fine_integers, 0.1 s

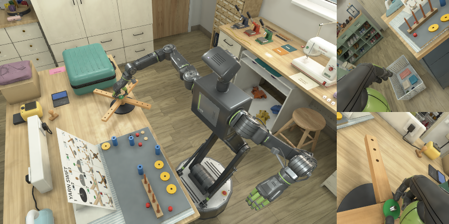R 380 -565 73, 0 2 -100, 99 -11 0, 19, tips 18 23 107, 18 68 108, 6 45 64, -10 42 58, -22 41 52. L 200 473 206, 0 1 -100, -98 17 0, 96, tips 15 12 123, 21 -106 124, 4 -106 125, -13 -107 122, -28 -104 102. Base. Camera 752 596 1150, -38 -58 -72, -83 55 0
38023,-56471,7276,-23291,-20901,-220,1859,1750,2278,10716,1753,6807,10812,613,4467,6415,-973,4239,5759,-2159,4117,5184,19955,47349,20614,-20165,24045,89,9600,1507,1200,12308,2109,-10565,12424,400,-10619,12530,-1253,-10690,12154,-2813,-10437,10222,0,0,0

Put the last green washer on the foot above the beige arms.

37968,-56539,6895,-23294,-20895,-213,310,1676,2469,10508,1839,6237,10560,612,4469,6451,-988,4173,5745,-2128,4119,5173,19938,47362,20610,-20165,24045,94,9600,1506,1200,12308,2109,-10564,12424,400,-10617,12530,-1253,-10691,12153,-2813,-10436,10223,-3,8,-3
